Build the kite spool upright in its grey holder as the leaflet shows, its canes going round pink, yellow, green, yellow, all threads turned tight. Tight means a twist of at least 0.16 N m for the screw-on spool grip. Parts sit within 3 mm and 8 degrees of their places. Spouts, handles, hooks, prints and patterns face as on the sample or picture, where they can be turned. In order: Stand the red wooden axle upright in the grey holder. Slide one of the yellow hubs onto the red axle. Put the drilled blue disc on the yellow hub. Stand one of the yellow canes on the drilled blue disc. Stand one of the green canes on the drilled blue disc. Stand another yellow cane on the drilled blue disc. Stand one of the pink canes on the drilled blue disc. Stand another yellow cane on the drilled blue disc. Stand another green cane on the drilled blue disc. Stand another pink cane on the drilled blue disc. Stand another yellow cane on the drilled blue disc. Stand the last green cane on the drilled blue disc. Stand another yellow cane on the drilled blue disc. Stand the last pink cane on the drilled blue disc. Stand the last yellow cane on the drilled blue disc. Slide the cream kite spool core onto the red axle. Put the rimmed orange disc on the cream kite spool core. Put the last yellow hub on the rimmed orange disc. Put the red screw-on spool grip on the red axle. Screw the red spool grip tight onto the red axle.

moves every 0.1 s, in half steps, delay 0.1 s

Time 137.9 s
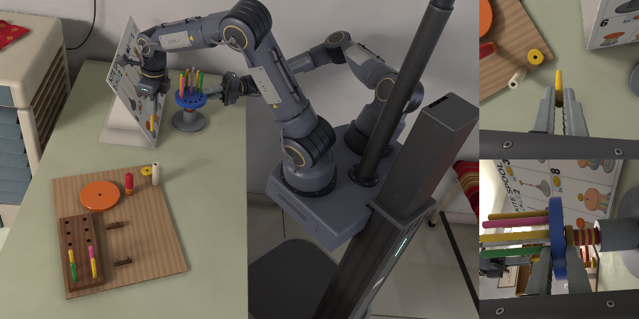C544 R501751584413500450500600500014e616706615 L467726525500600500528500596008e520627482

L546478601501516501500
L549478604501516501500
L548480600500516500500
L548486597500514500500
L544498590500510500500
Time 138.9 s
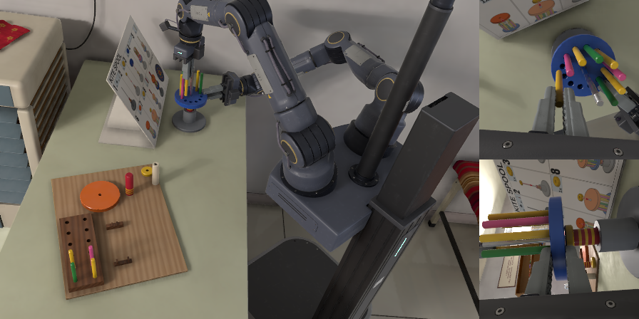C544 R501751584413500450500600500014e616706616 L487725570500600500545500589008e523634507

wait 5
L500498497
hold
hold
hold
L501514499499500501500
L500526500
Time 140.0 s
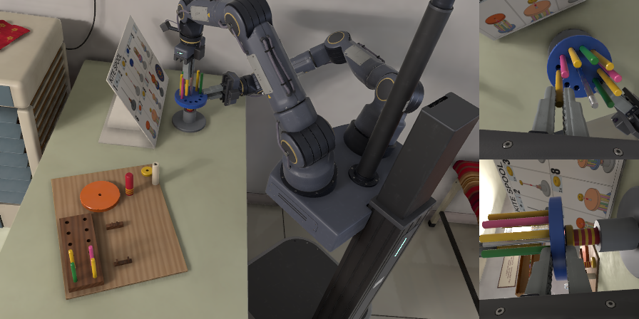C544 R501751584413500450500600500014e616706616 L487725570500600501545499589008e523635508

L501530499
L501524499
L501520499500500500500
L501516499
L500516497
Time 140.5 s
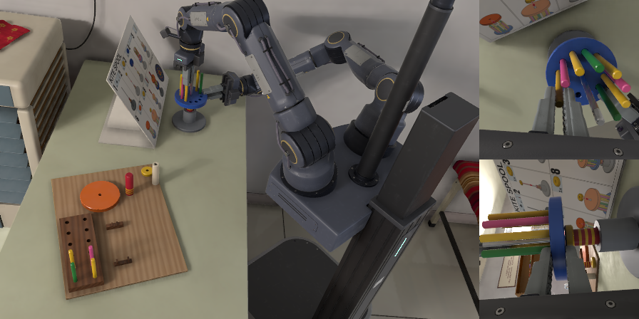C544 R501751584413500450500600500014e616706616 L487732571500600500545500589008e522637510

L500518497
hold
L501508499
hold
hold
R501498499499500501500 L501498499
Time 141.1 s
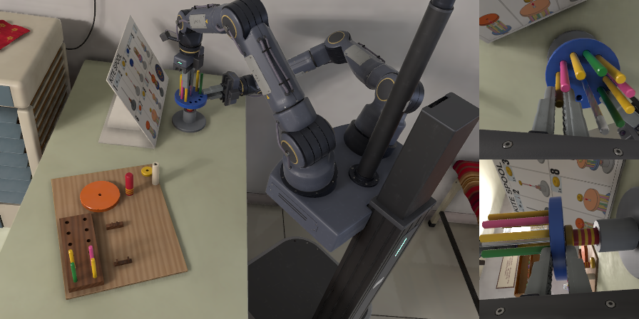C544 R501751584413500451500600501014e616706616 L487734571500600500545500589008e521638510

hold
hold
hold
L501500499500500500516
hold
hold
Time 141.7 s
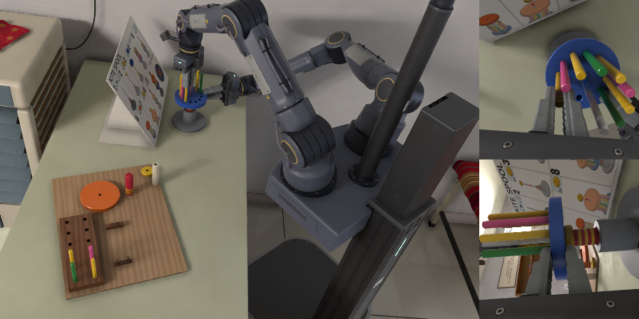C544 R501751584413500451500600500014e616707616 L487734571500600500545500589008e521638510

hold
hold
hold
L501488499
L503464497
L500444489500498500500
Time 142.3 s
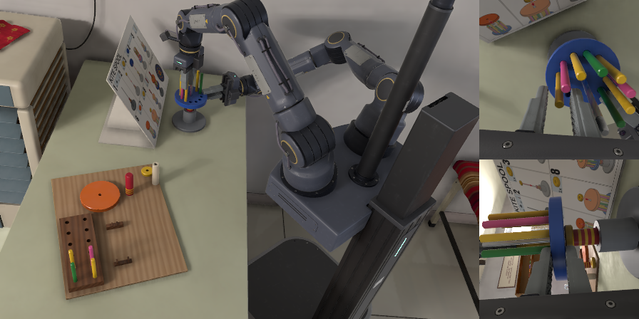C544 R501751584413500451500600500014e616707616 L487734571500600500545500589024e521637510

L493440468500492500500
L482454441500486500500
L472480411500478500500
L468504393500472500500
L466516386500472500500
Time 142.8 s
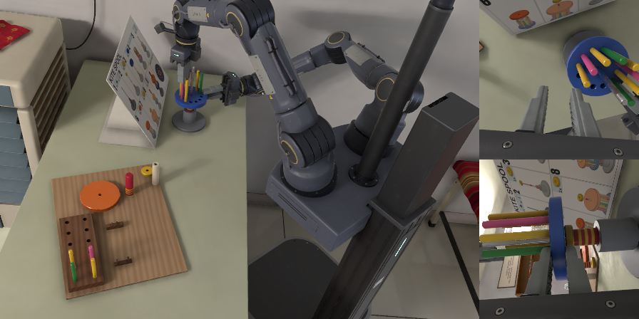C544 R501751584413500451500600500014e616707616 L483722560500600500537500593024e523630500

L465518384500472500500
L465516387500472500500
L466516389500470500500
L466516389500472500500
L466516389499472501500
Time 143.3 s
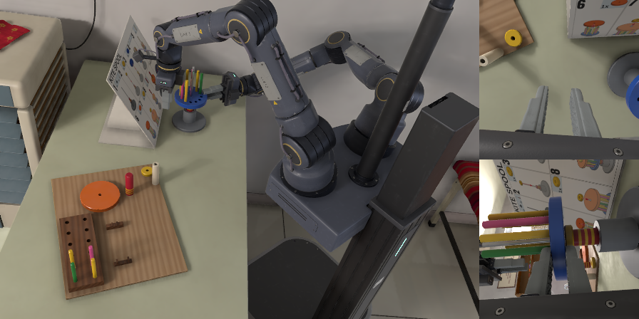C544 R501751584413500451500600500014e616707616 L474727530500600500511500599024e523626485

L466516389499472501500
L468516390500472500500
L466516386500472500500
L466516386500470500500
L466516389500472500500
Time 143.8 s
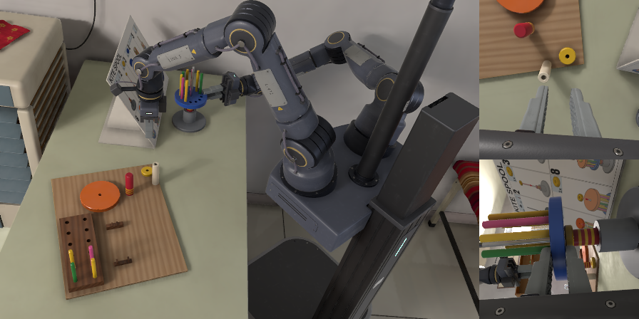C544 R501751584413500451500600500014e616707616 L464732498500600500483500599024e521626474

L466514389499472501500
L468514390499472501500
L468516390500472500500
L465516387500472500500
L466516389500472500500
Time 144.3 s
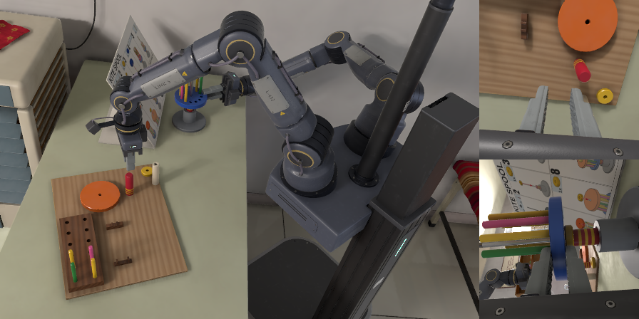C544 R501751584413500451500600500014e616707615 L455736472500600500461500592024e517629469

L469516391499472501500
L468516390499472501500
L466516389499472501500
L466516386500470500500
L468516387500470500500
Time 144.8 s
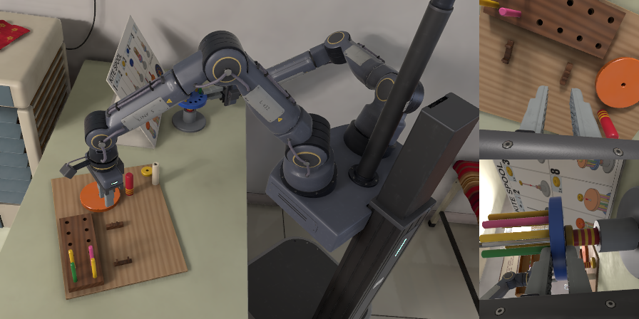C544 R501751584413500451500600500014e616707615 L446741443500600500439500579024e508638461

L466514389499472501500
L468514390499472501500
L470514396499474501500
L475512411500478500500
L482508438500484503500
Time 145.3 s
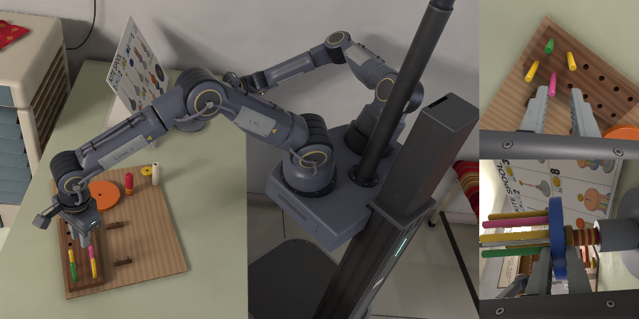C544 R500751584413500451500600500014e616707616 L436745415500600500421501561024e499655450

L491504469500492503500
hold
hold
hold
hold
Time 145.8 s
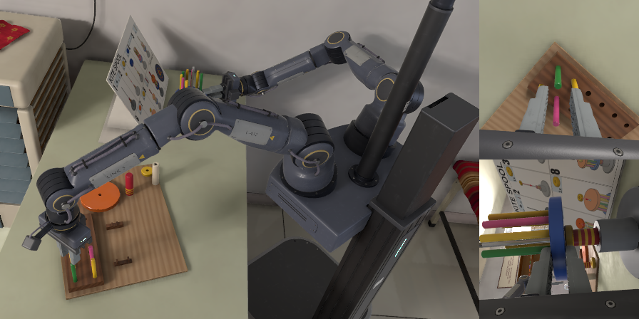C544 R501751584413500451500600500014e616707616 L434747406500600500416500555024e497662445

hold
L504496501
hold
hold
hold
L504514499
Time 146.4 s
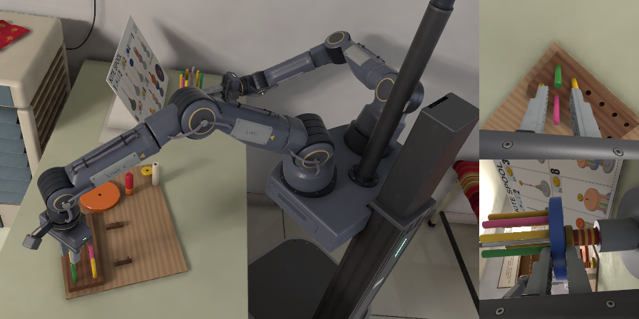C544 R501751584413500451500600500014e616707615 L434747407500600500416500555024e497661445

L506530500
L506538500
L503536500500500500500
L503534500
L503530500
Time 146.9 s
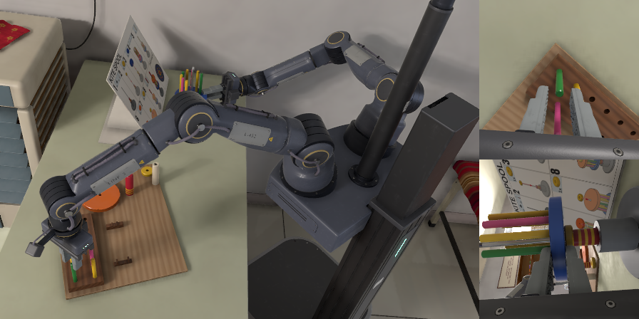C544 R500751584413500451500600500014e616707615 L434754406500600500416500555024e496664445

L503518500500500500500
hold
hold
L503496500500500500476
hold
